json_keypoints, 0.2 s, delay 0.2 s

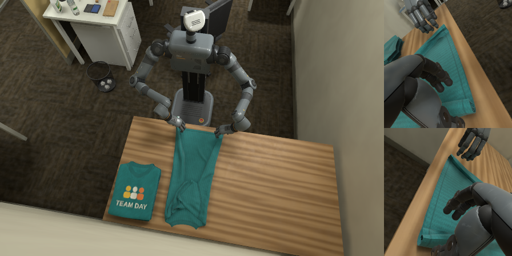R 501 -19 76, -1 0 -100, 17 99 -1, 57, tips 17 10 123, 27 83 125, 6 84 125, -16 84 121. L 502 306 73, 0 -1 -100, -15 99 -1, 56, tips 17 -11 124, 27 -83 125, 6 -83 125, -16 -84 121. Base. Camera 1164 199 1557, -41 -7 -91, -17 99 0
{"right": {"points": [501.6, -18.6, 195.5, 494.2, -57.0, 75.7, 507.3, 18.7, 75.3], "thumb": [16.9, 10.2, 123.5], "index": [26.9, 83.2, 124.9], "middle": [5.6, 84.0, 124.6], "ring": [-15.9, 83.7, 121.2]}, "left": {"points": [502.0, 307.2, 193.0, 496.1, 343.8, 72.7, 507.8, 268.5, 73.3], "thumb": [17.0, -10.6, 123.8], "index": [26.9, -83.3, 124.7], "middle": [5.6, -83.4, 124.8], "ring": [-15.9, -83.9, 121.0]}, "base": [0.0, 0.0, 0.000]}

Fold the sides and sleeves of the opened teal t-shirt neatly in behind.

{"right": {"points": [500.9, -20.5, 185.1, 494.6, -58.5, 65.2, 507.1, 17.3, 65.1], "thumb": [16.9, 9.6, 123.5], "index": [27.0, 82.7, 124.9], "middle": [5.6, 83.8, 124.5], "ring": [-16.1, 83.4, 121.2]}, "left": {"points": [501.0, 307.1, 183.3, 495.2, 344.1, 62.9, 506.8, 267.9, 63.6], "thumb": [17.2, -10.0, 123.8], "index": [26.8, -83.6, 124.7], "ring": [-16.1, -83.4, 121.0]}}
